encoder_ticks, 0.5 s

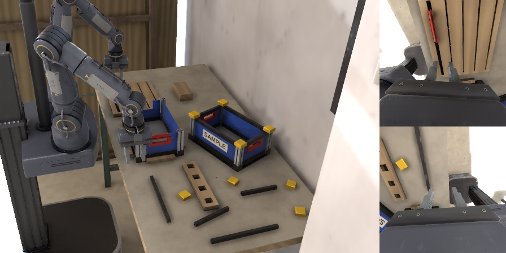R joints 18 -5 -20 120 -21 54 63, 260 -423 147, 0 1 -100, -100 0 0, 45. L joints -64 24 -81 128 7 43 56, 324 258 116, 0 0 -100, 97 -25 0, 26. Torso joints 503. Base. Camera 6 -1636 1086, 29 79 -54, 95 -32 4
2251,1997,1820,3408,1807,2665,2764,45,1315,2323,1129,3500,2126,2537,2689,26,503,0,0,2048

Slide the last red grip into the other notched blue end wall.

2251,1997,1820,3408,1806,2665,2765,45,1688,2343,1273,3495,2200,2408,2574,26,503,0,0,2048
